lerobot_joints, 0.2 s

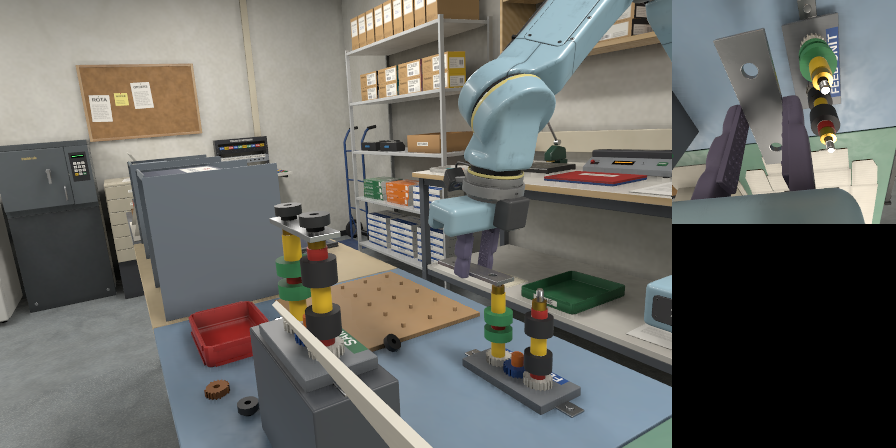R joints 13 33 10 97 -35 59 -97, 585 -83 160, 2 -17 -99, -100 0 -2, 27. Torso joints 534. Camera 981 324 344, -42 -88 -22, -89 45 -8
{"j1.pos": 12.7, "j2.pos": 32.8, "j3.pos": 10.2, "j4.pos": 97.3, "j5.pos": -35.4, "j6.pos": 58.5, "j7.pos": -97.1, "grip.pos": 37, "t1.pos": 534.1}

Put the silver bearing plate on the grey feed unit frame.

{"j1.pos": 10.5, "j2.pos": 30.8, "j3.pos": 10.6, "j4.pos": 99.1, "j5.pos": -35.4, "j6.pos": 59.4, "j7.pos": -94.8, "grip.pos": 0, "t1.pos": 534.0}
